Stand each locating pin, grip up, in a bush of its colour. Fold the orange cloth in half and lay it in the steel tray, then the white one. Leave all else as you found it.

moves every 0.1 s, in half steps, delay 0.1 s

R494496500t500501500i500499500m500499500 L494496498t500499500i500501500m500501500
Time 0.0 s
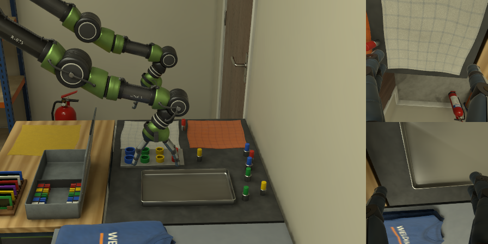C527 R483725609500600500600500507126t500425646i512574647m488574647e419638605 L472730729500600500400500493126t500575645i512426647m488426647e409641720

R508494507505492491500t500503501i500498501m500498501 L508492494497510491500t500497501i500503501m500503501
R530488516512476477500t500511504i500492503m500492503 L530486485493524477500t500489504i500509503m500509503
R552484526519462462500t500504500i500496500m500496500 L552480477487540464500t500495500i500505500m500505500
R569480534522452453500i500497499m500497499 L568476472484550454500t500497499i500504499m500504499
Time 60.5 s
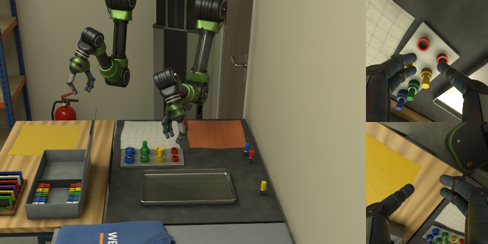C527 R394719743500600500578500563040t500471645i512528646m488528646e425728808 L503737673496600504565506425032t500525645i512476646m488476646e522723754

L632500494500482498500
L632498492500482498500
L632498492500482498500
L632500492500482498500
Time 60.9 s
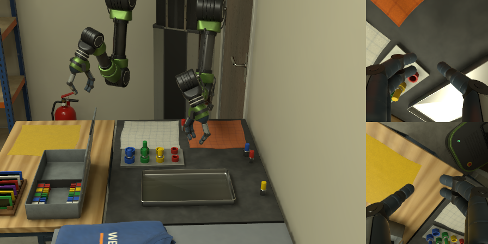C527 R394719743500600500578500563040t500471645i512528646m488528646e425728808 L523737672496600504572506431032t500525645i512476646m488476646e527724754

L632500492500482500500
L632498492500484500500
L632498492500482498500
L632500494500484498500
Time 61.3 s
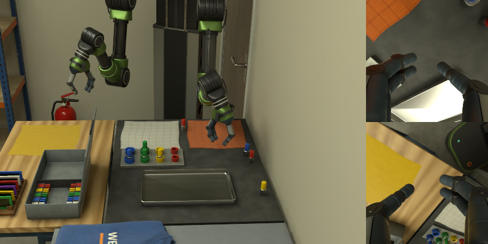C527 R394719743500600500578500563040t500471645i512528646m488528646e425728808 L548737670495600504580506440032t500525645i512476646m488476646e536724752

L628504492500484498500
L618510495500488498500
L596514496
L568516499
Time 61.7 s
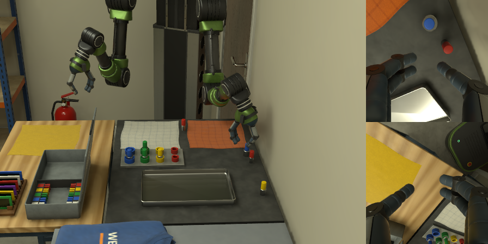C527 R394719743500600500578500563040t500471645i512528646m488528646e425728808 L567738668495600504584506446032t500525645i512476646m488476646e541722750

L538512500
hold
hold
hold
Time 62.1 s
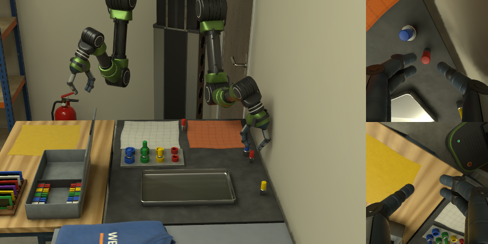C527 R394719743500600500578500563040t500471645i512528646m488528646e425728808 L576740668496600503585505447032t500525645i512476646m488476646e544722750

hold
hold
hold
L496496502
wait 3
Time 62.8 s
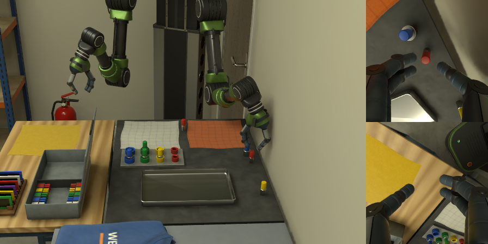C527 R394719743500600500578500563040t500471645i512528646m488528646e425728808 L576740668496600503585505447032t500525645i512476646m488476646e544722750

L500516502t500499500i500501500m500501500
L500532502
L500542500498498502500t500494498i500504499m500505499
L498538500t500496500i500504500m500504500
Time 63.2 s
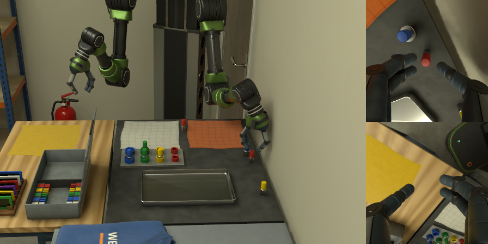C527 R394719743500600500578500563040t500471645i512528646m488528646e425728808 L576744668496600503585506448029t500523645i512477646m488477646e543723751

L498528500t500496500m500504500
Lt500498501i500503501m500504501
Lt500497501i500504501m500504501
L500500502t500496500i500504500m500505500
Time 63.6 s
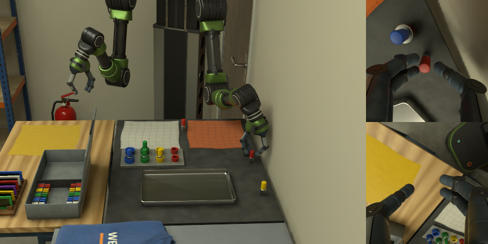C527 R394719743500600500578500563040t500471645i512528646m488528646e425728808 L576748667495600503585506448021t500519645i512480647m488482647e543723752

Lt500495500i500505500m500506500
Lt500495500i500506500m500506500
Lt500495500m500505500
Lt500498500i500505500m500501500
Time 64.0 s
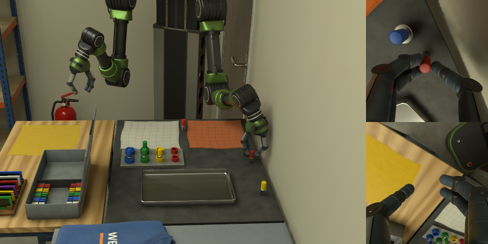C527 R394719743500600500578500563040t500471645i512528646m488528646e425728808 L576748667495600503585506448011t500515646i512486647m488487647e543723753

Lt500497499i500503499m500504499
Lt500492496i500507497m500508497
Lt500487494i500510495m500512495
Lt500490495i500508496m500509496
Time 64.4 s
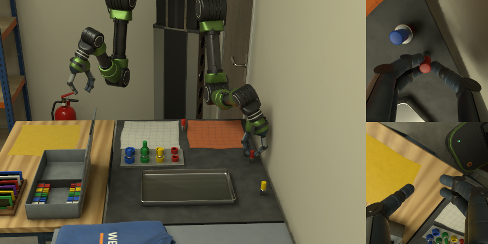C527 R394719743500600500578500563040t500471645i512528646m488528646e425728808 L576748667495600503585506448007t500513645i512488647m488489647e543723753

L498484502t500490496i500508497m500509496
L496460502
L480438500500502500500
L450428499500504500500
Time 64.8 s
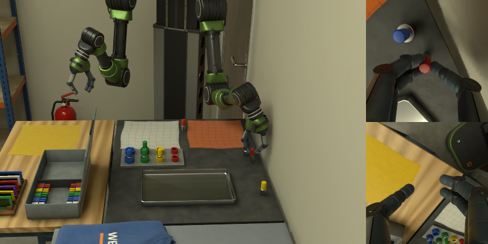C527 R394719743500600500578500563040t500471645i512528646m488528646e425728808 L576745667495600503585506448007t500513645i512487646m488489647e543723752

L417438499500508500500
L393460497500510500500t500489495i500510496m500510496
L379482497500510500500t500487495i500511496m500511496
L373494498500510500500t500486494i500512495m500512495
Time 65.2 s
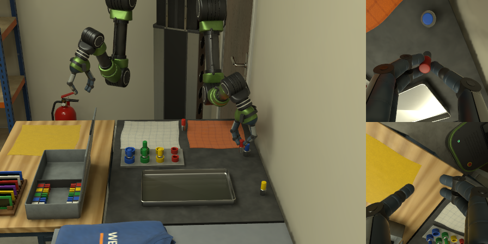C527 R394719743500600500578500563040t500471645i512528646m488528646e425728808 L559735667496600503583505444007t500512644i512488646m488489647e538722749

L371498496500510500500
L371498496500510500500
L373498496500510500500
L373498496500510500500
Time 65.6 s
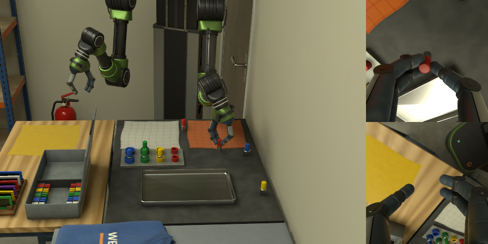C527 R394719743500600500578500563040t500471645i512528646m488528646e425728808 L537735666496600503579505439006t500512644i512488646m488489647e531722749

L373498496500510500500
L371498496500510502500
L373500498500510502500
L377500497500510502500
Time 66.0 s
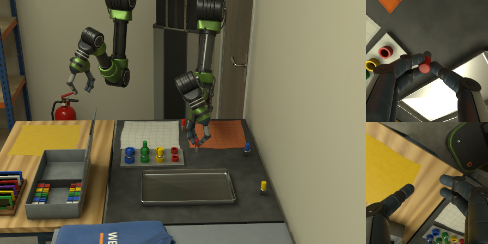C527 R394719743500600500578500563040t500471645i512528646m488528646e425728808 L515735665497600503575505434006t500512644i512488646m488489647e523721747

L397508497500508500500
L425518498500506500500
L456522501
hold
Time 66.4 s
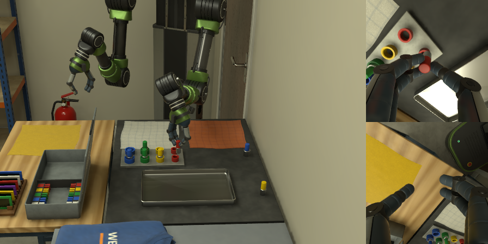C527 R394719743500600500578500563040t500471645i512528646m488528646e425728808 L501737664497600504573504432006t500512644i512488646m488489647e519720746

hold
L498500502
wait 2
L500500500
L502504498500500502500
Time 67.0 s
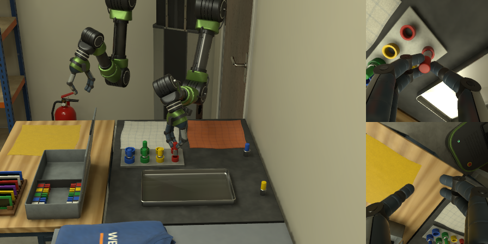C527 R394719743500600500578500563040t500471645i512528646m488528646e425728808 L499739664497600503573505431006t500512644i512488646m488489647e518720746

L502508498
L502510498
L502512500
L502512502
